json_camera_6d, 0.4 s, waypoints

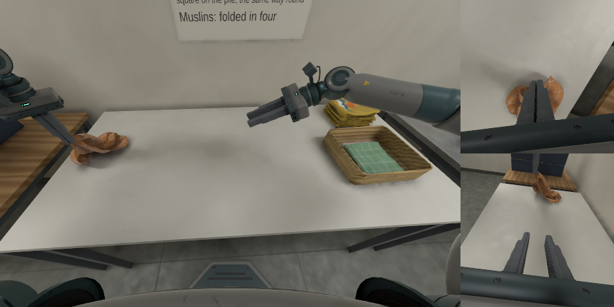R 72 -117 536, -88 30 37, 2 -75 66, 31. L -567 -48 554, 0 66 75, -81 44 -38, 1. Base. Head 0 49. Camera 576, 0 -66 -75
{"right": {"position": [0.072, -0.117, 0.536], "rotation": [-0.472, -0.587, -0.658, 0.019, -0.753, 0.658], "gripper": 0.031}, "left": {"position": [-0.567, -0.048, 0.554], "rotation": [0.580, 0.614, -0.535, -0.814, 0.439, -0.380], "gripper": 0.001}, "base": [0.000, 0.000, 0.000], "head": [-0.001, 0.850]}

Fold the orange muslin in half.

{"right": {"position": [0.072, -0.117, 0.535], "rotation": [-0.473, -0.586, -0.658, 0.020, -0.753, 0.657], "gripper": 0.031}, "left": {"position": [-0.531, -0.110, 0.483], "rotation": [0.696, 0.541, -0.472, -0.718, 0.527, -0.455], "gripper": 0.000}, "base": [0.000, 0.000, 0.000], "head": [-0.001, 0.848]}
